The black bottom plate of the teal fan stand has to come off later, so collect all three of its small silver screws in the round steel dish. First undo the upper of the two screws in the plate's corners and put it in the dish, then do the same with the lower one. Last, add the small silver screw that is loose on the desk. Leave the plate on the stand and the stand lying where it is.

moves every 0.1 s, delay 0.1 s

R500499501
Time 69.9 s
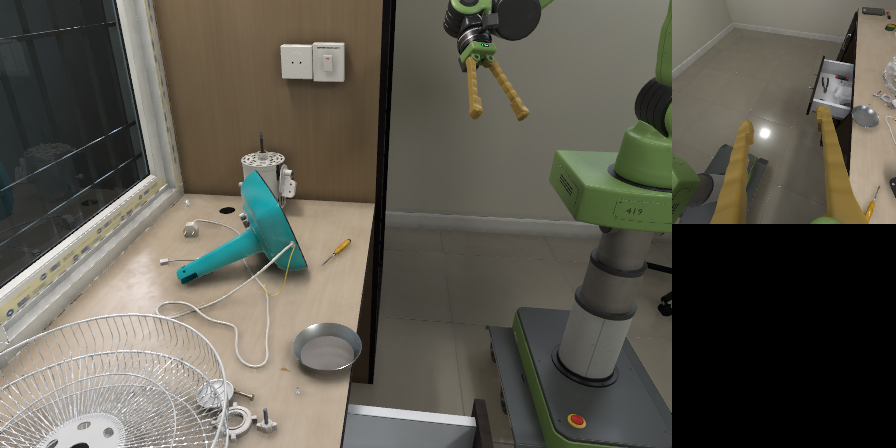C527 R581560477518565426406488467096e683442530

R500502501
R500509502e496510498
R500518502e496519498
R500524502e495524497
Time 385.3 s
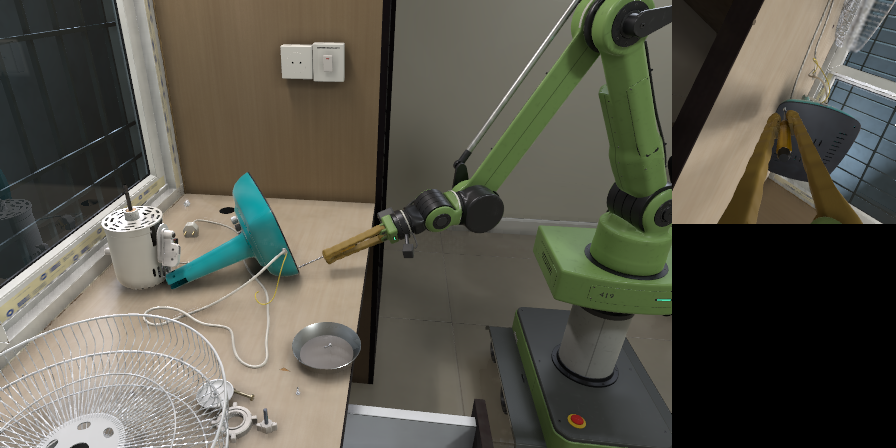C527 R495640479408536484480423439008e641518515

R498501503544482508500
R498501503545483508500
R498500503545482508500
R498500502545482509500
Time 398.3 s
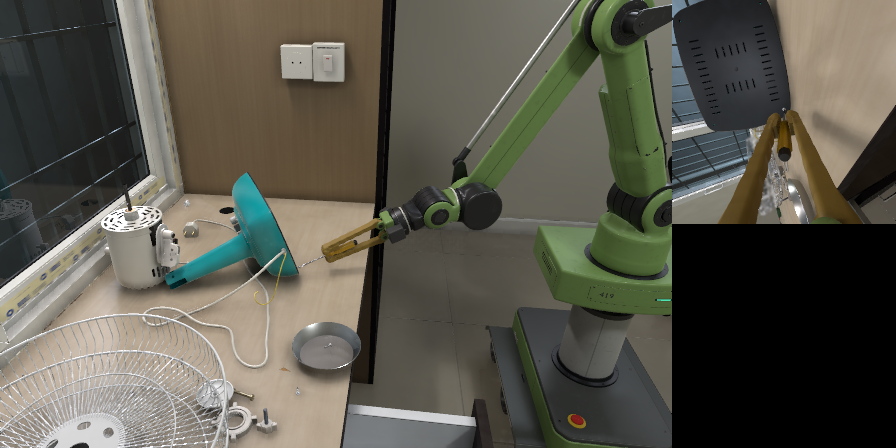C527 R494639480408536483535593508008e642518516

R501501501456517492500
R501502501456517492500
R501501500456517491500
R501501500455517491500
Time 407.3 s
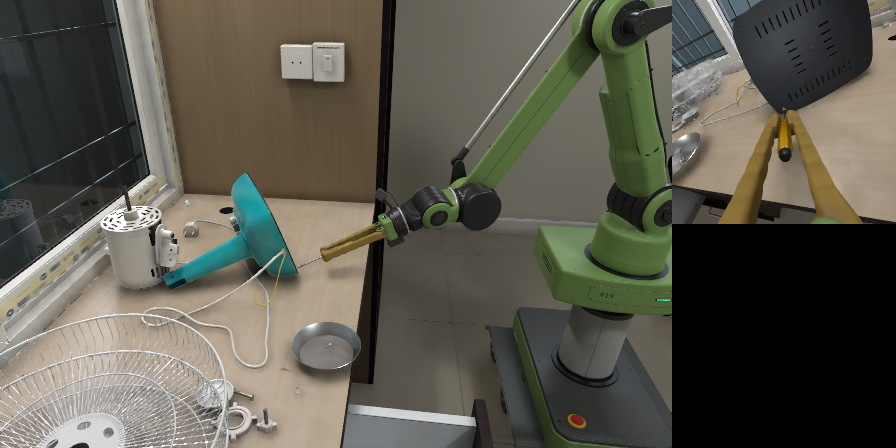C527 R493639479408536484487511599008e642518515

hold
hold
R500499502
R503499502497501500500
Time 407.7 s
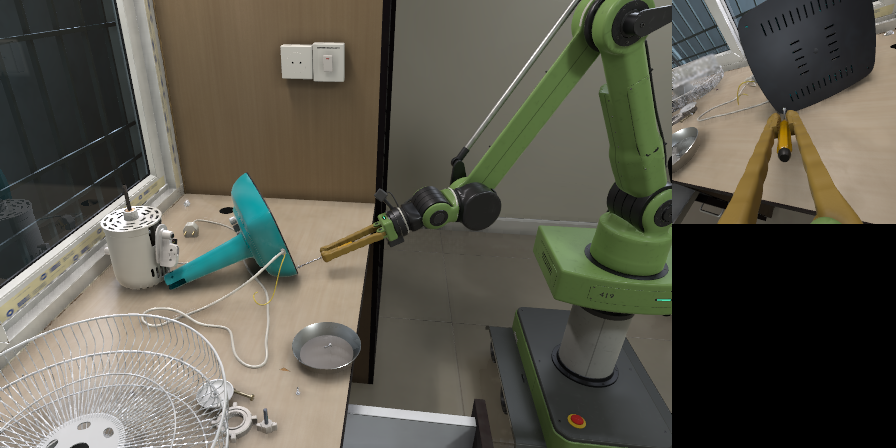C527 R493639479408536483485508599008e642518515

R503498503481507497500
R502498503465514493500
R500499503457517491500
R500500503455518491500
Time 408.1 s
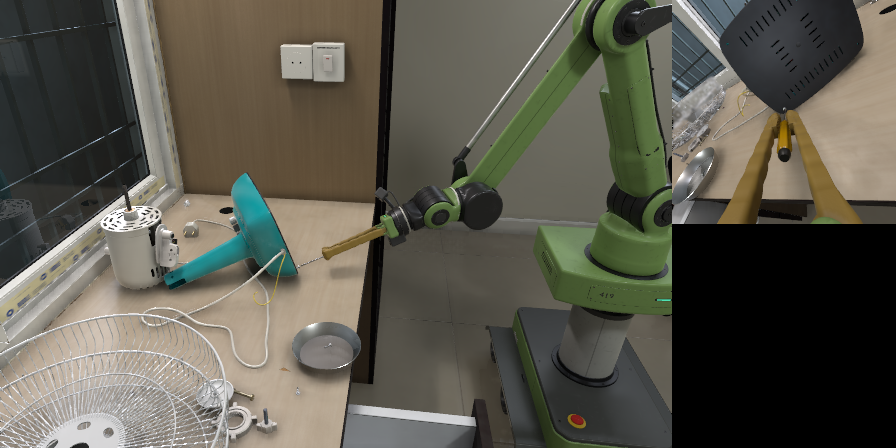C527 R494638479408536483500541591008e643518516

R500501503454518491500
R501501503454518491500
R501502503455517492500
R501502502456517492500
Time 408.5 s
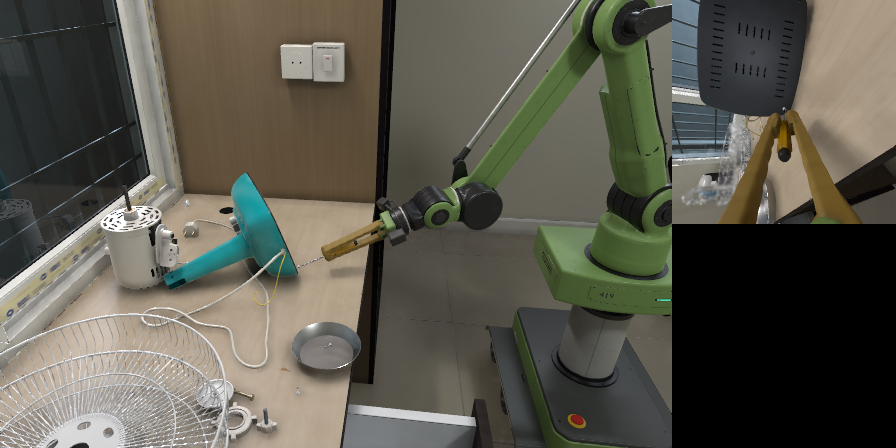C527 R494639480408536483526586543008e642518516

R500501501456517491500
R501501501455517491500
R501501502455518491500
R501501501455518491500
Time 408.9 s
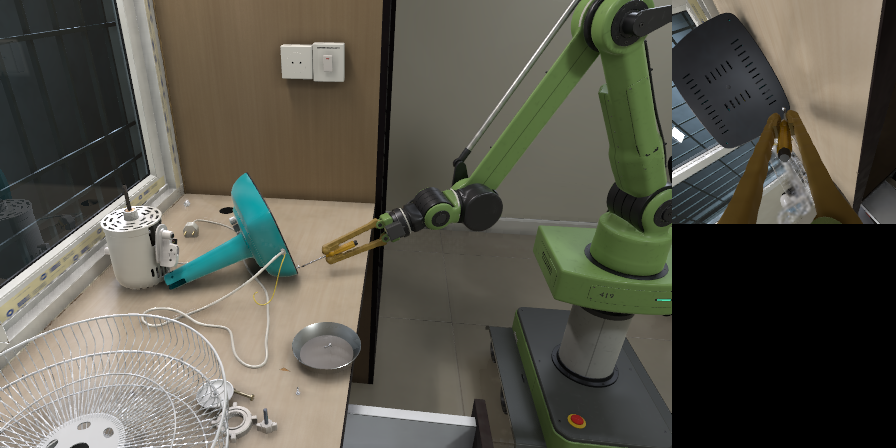C527 R495640480408536483539588475008e642518516

R500501500456517491500
R500501500456517491500
R501500500456517492500
R501500500455517492500
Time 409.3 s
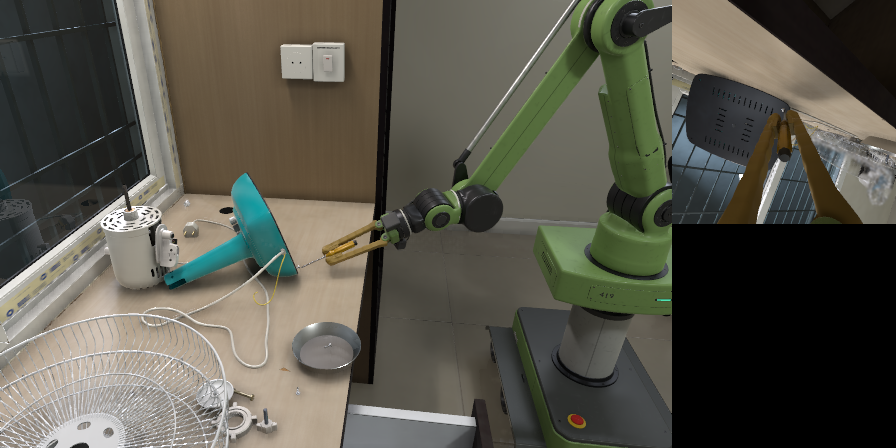C527 R495640479408536483534548419008e642518515

R500500500455517491500
R500500500456517491500
R500499500455518491500
R500499500456518491500
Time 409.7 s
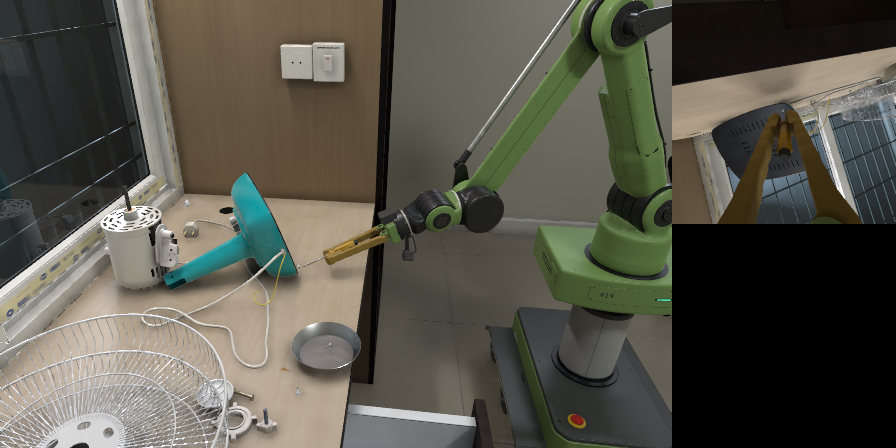C527 R495640478408536483512484402008e641518515

R500498500456517491500
R500498500455517492500
R500498500455518492500
R500498500455518492500
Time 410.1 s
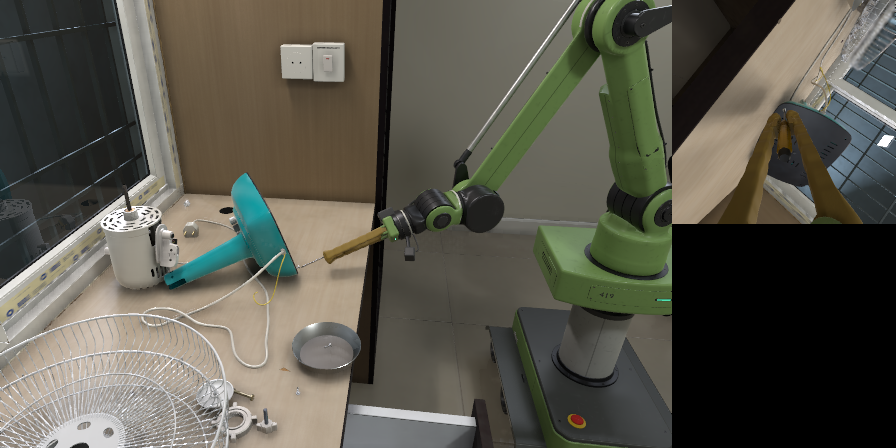C527 R495640478408536483484428433008e642518515

R499498501456517492500
R499498501455517491500
R499498501455517491500
R500497502456517492500
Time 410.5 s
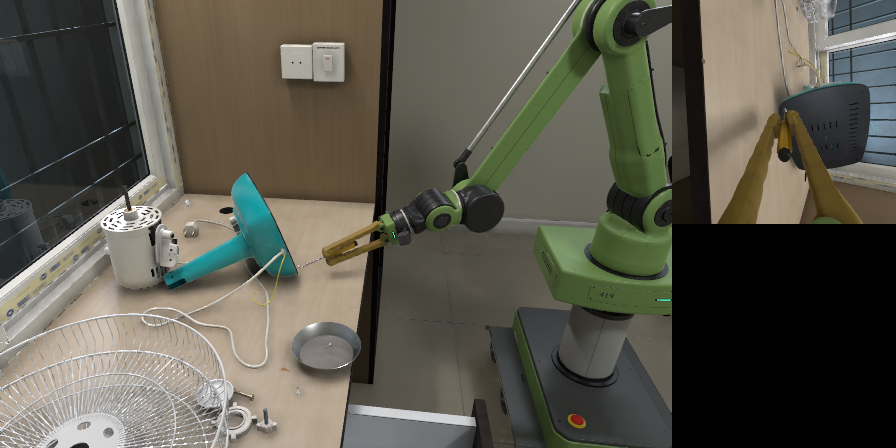C527 R495639477408536483464407496008e642518515

R499498503456517492500
R499498503455518491500
R499498503454518491500
R500498503457517492500
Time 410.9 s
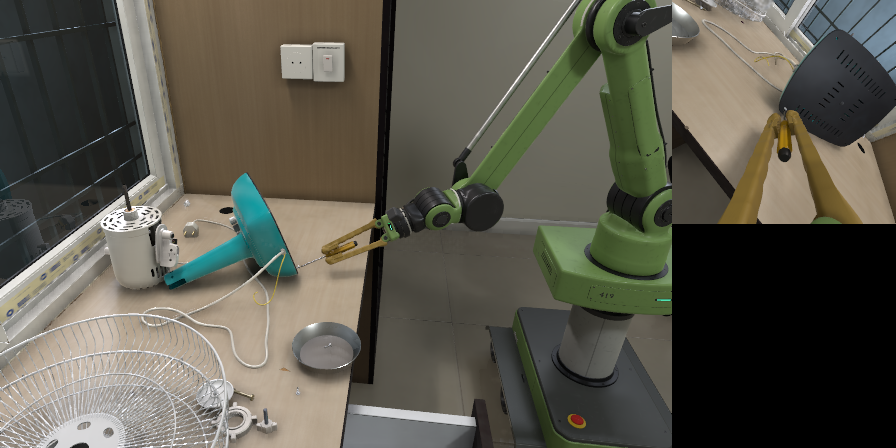C527 R494639478408536483462432562008e642518515

R499499503473511495500
R499499502490504498500
R500499501
hold
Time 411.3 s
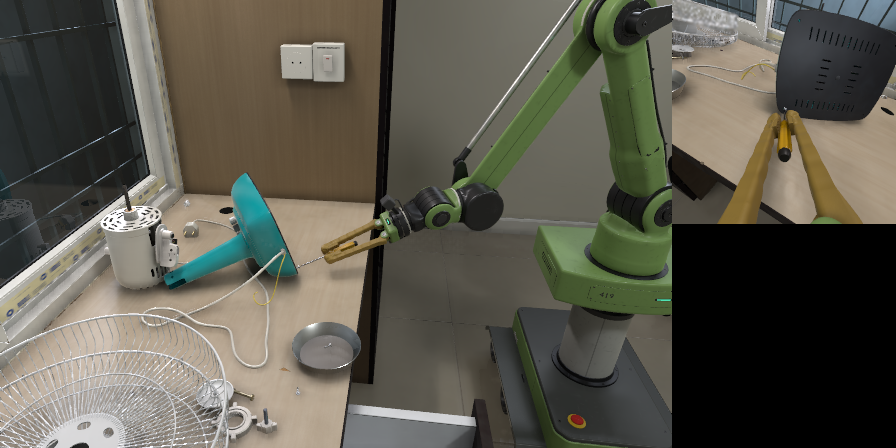C527 R494638478408536483468458585008e643518515

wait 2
R498500502
R497501502
R497501502
R498500501
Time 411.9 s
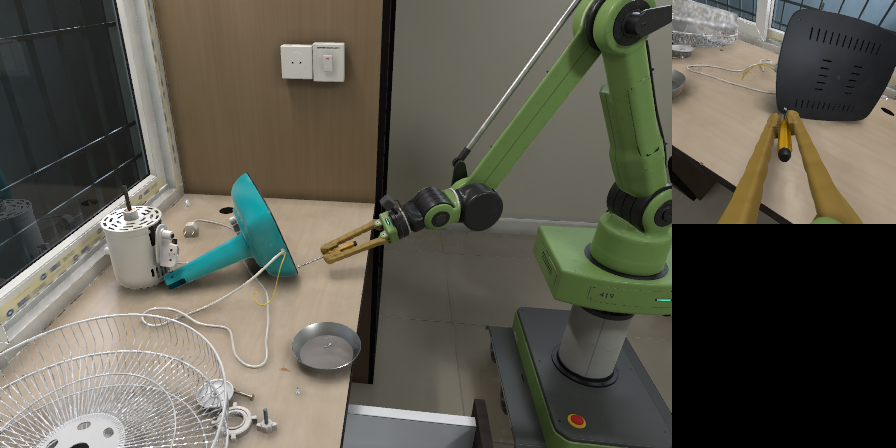C527 R494638478408536483468458585008e642518515

hold
R497500501
hold
R497501501499500500500
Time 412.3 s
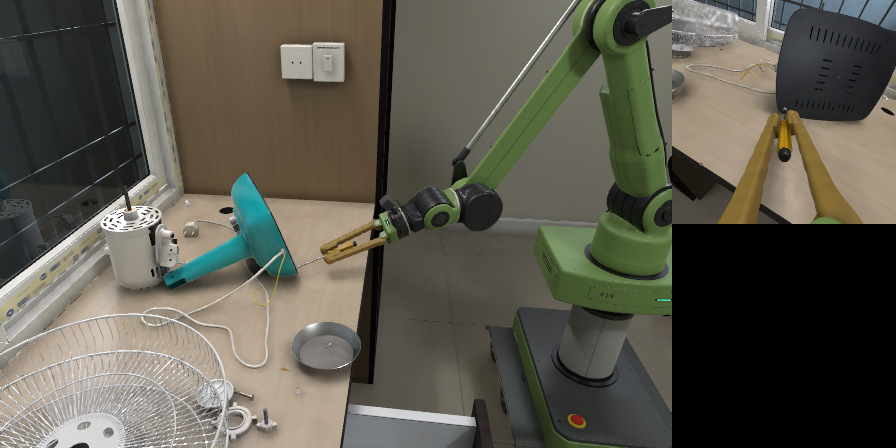C527 R494638478408536483468457585008e642518515

hold
hold
R498501501519492503500
R498502500537485507500
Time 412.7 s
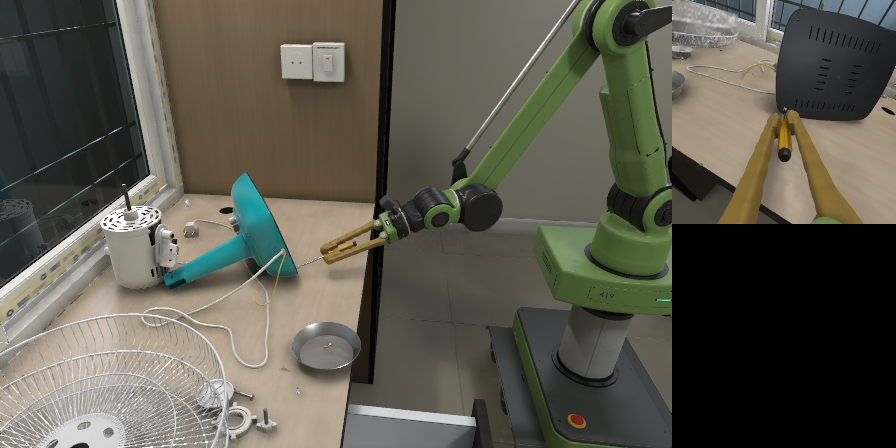C527 R494639478408536483468458585008e642518515

R498502500545482508500
R499502500546482508500
R499502501546482508500
R498503501546481509500
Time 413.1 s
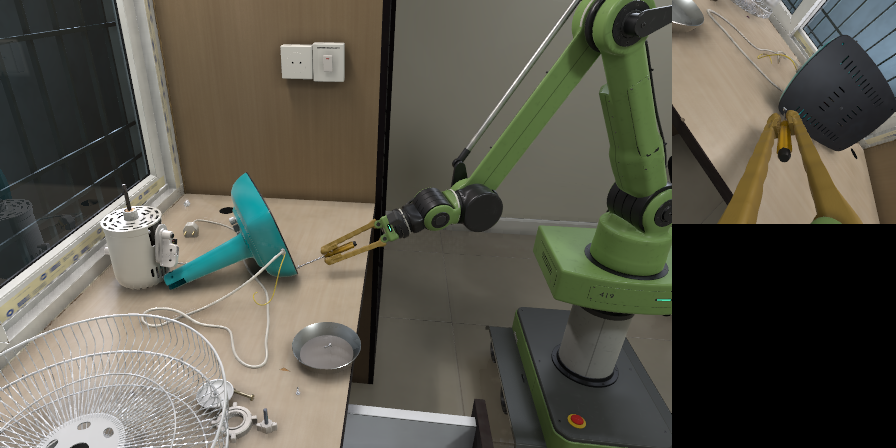C527 R494639478408536483460417538008e642518515

R498502501542483508500
R498502501526490505500
R498501501510496501500
hold
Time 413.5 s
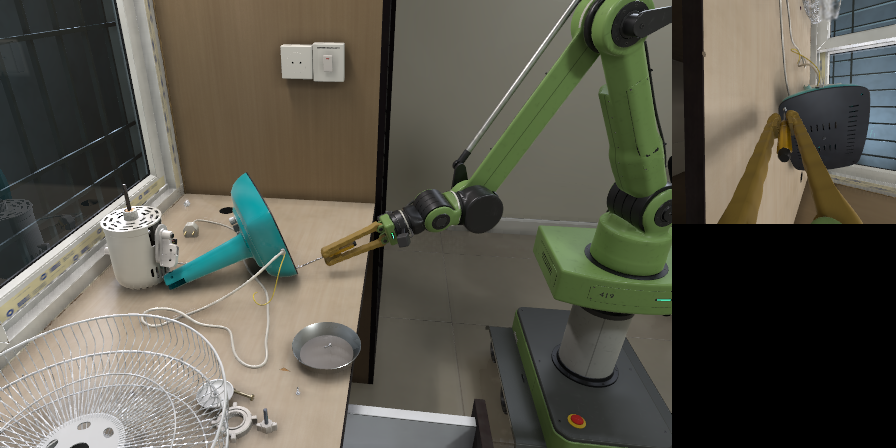C527 R494640478408536484467407481008e641519515

hold
hold
R498501501518493504500
R498502502536486507500
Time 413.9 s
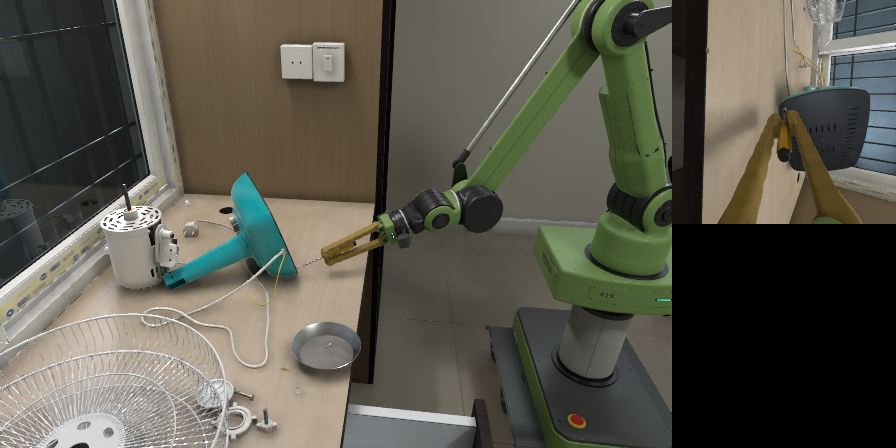C527 R494640478408536483467408479008e641518515

R498502502544482508500
R498501502544482508500
R498501502544482508500
R498501502544482508500
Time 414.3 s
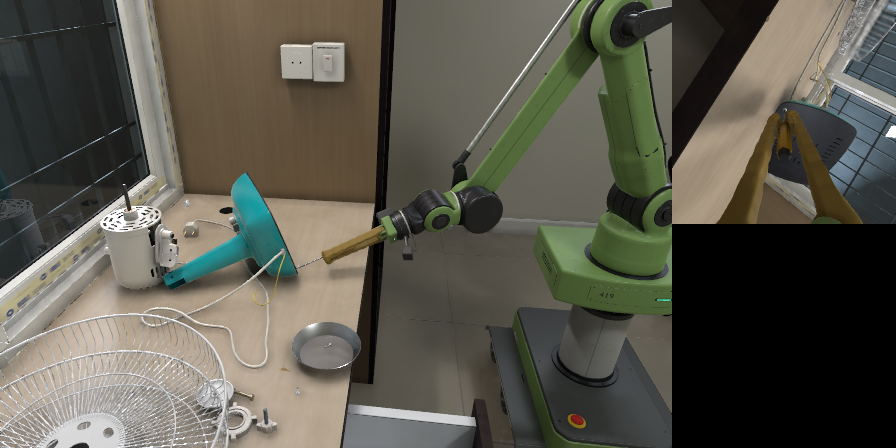C527 R494640478408536483487433427008e641519515

R498501503544482508500
R498501503545483509500
R498500503545483509500
R498500502545482508500
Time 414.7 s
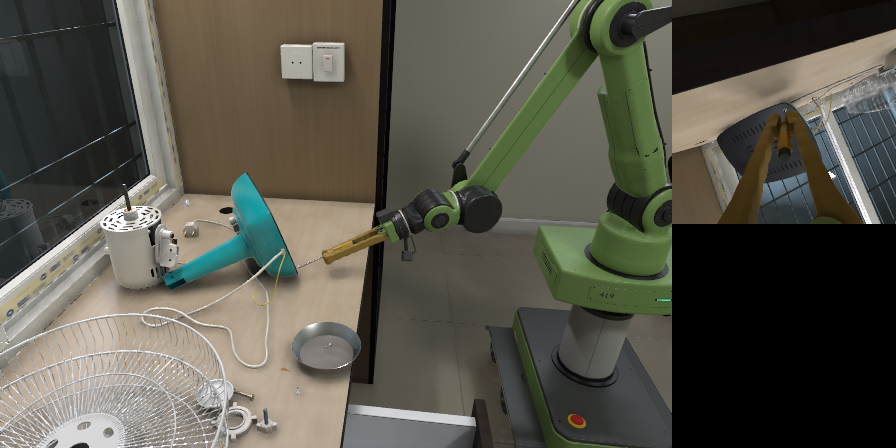C527 R494640479408536483514490402008e641519515

R497499502544482508500
R497499502541484508500
R498499502526490505500
R498500501510496502500
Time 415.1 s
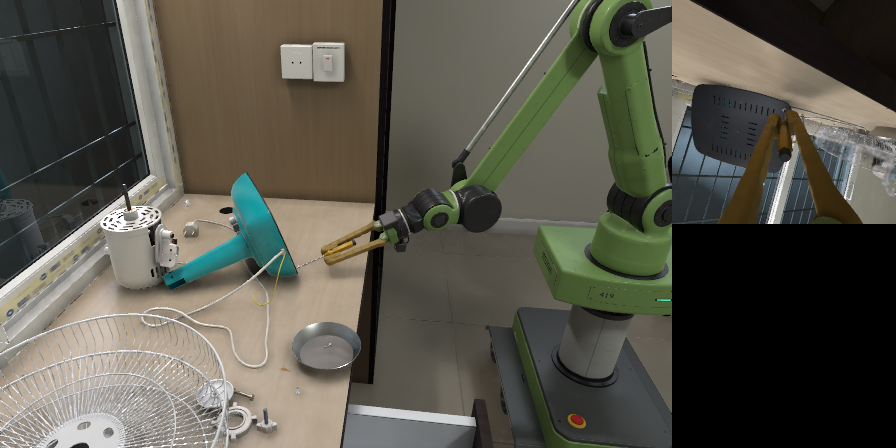C527 R494640480408536483534551421008e641519515

hold
hold
hold
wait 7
R497500501519492504500
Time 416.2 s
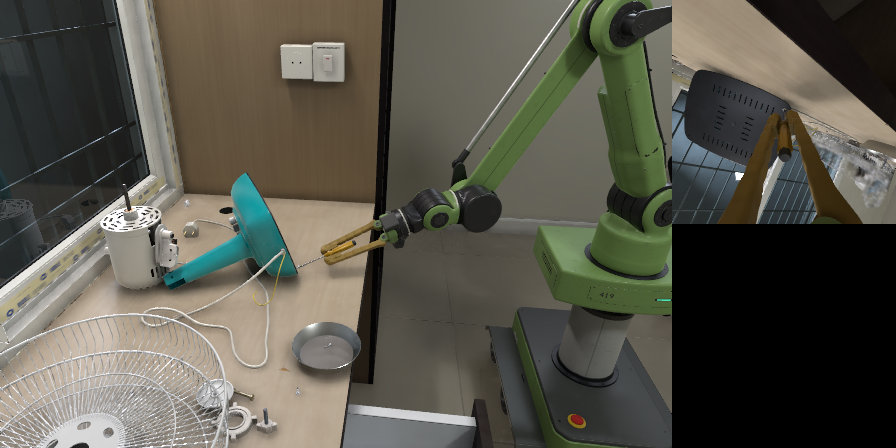C527 R494640480408536483536558427008e641519515

R497499502537485507500
R497499502545482509500
R497499501546482509500
R497499501546482509500
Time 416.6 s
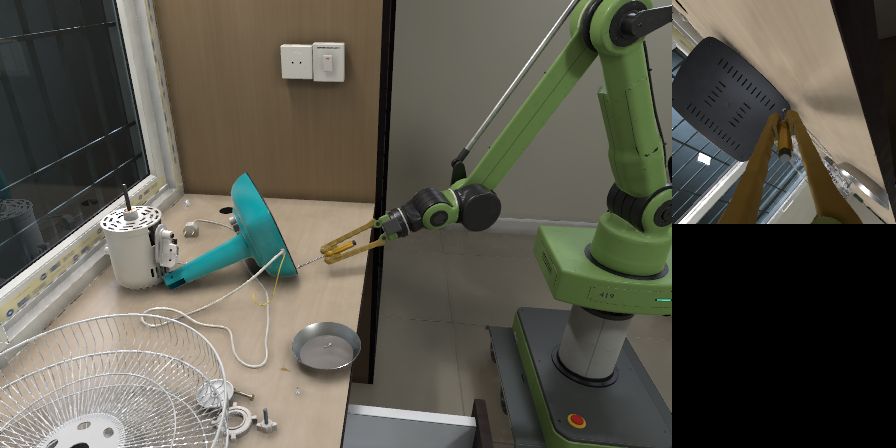C527 R494640480408536483540584464008e641518516

R497498500546482509500
R497499500545482509500
R498499500545482509500
R498499500545482509500
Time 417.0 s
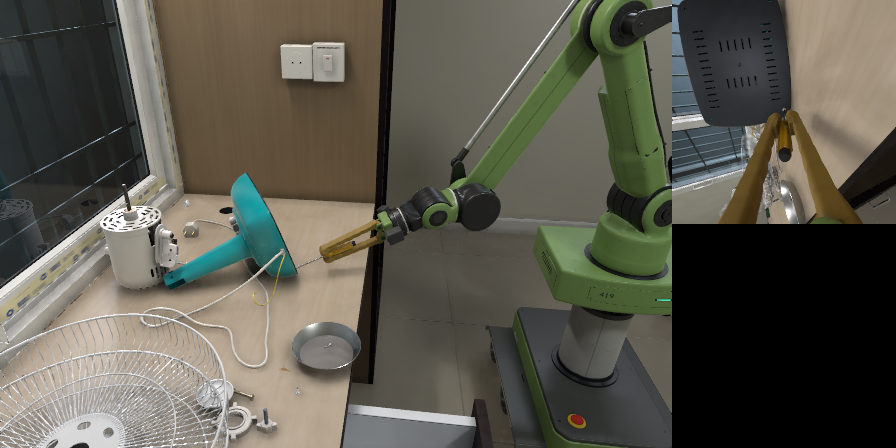C527 R493639480408536483529590534008e641518516

R498499500545482509500
R499499499545482508500
R499499499545482508500
R499499499544482509500
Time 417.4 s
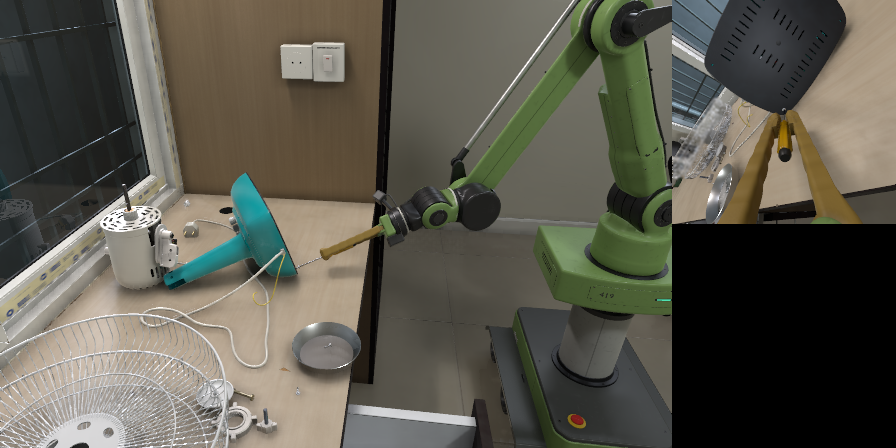C527 R493639479408536483504550586008e642518516

R499500499531487506500
R499500500
hold
R498500501500499500500
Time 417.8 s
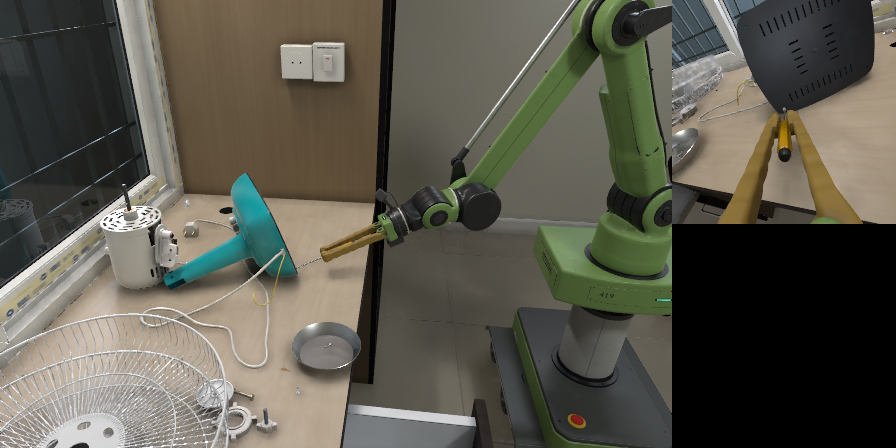C527 R493639479408536484486509599008e642518515

hold
hold
R501499501
R503498502497501500500
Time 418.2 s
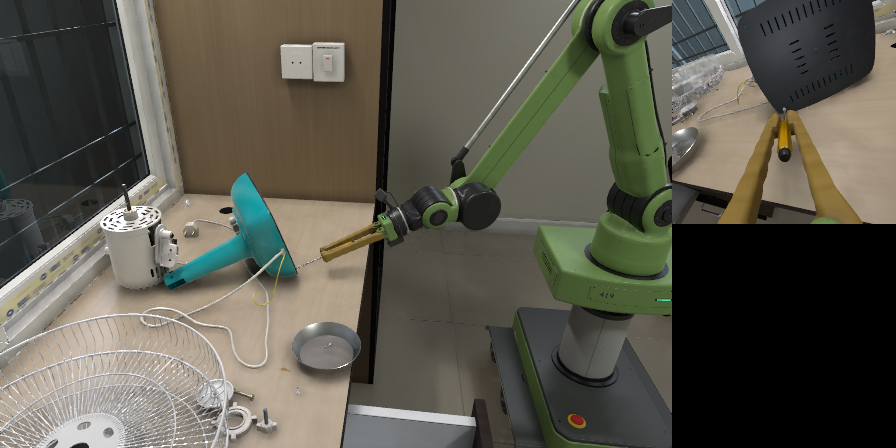C527 R493639479408536483485509599008e642518516

R503497503481508497500
R501497503464514493500
R500499503455517491500
R500500504453518491500
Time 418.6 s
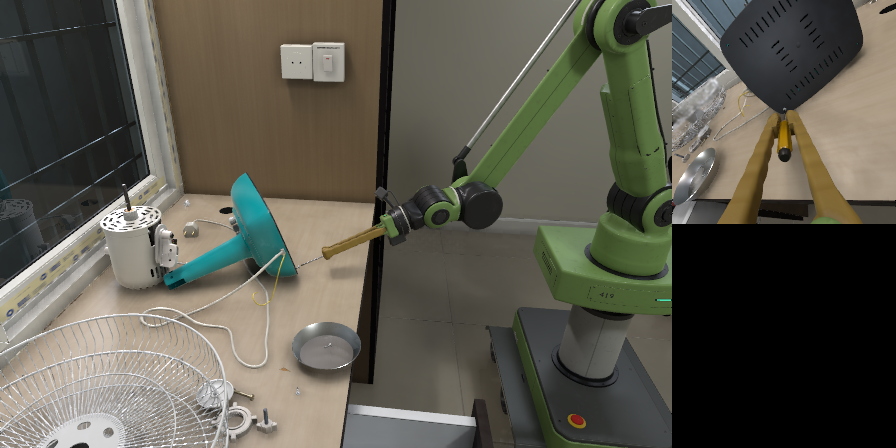C527 R494638479408536483500542591008e643518516

R500501503454518491500
R500501503455518491500
R500501503456518491500
R501501502455518491500
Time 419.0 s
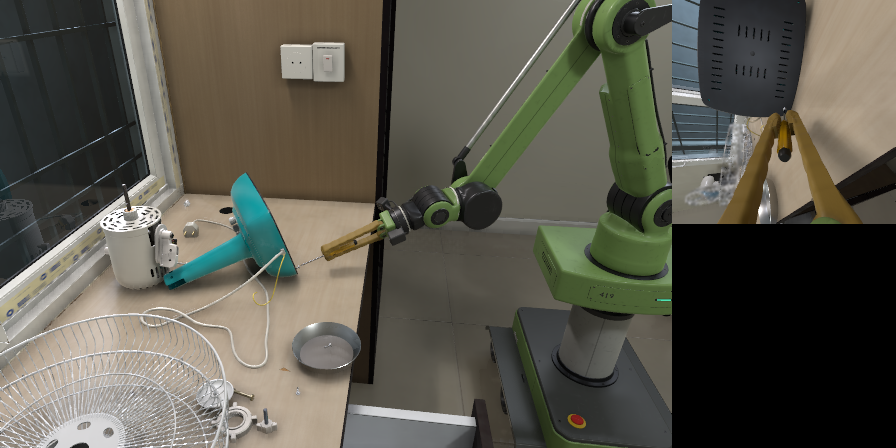C527 R494638480408536483527587541008e642518516

R501502502456517491500
R501502502456517492500
R501502501456517492500
R501501500455517491500
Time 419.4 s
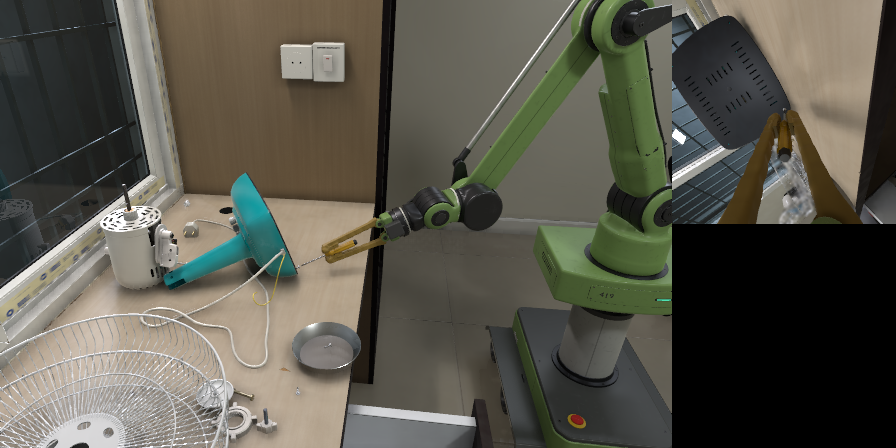C527 R494639480408536483539588473008e642518516

R501501501455517491500
R501501501455517491500
R500501500455518491500
R500500499456518491500
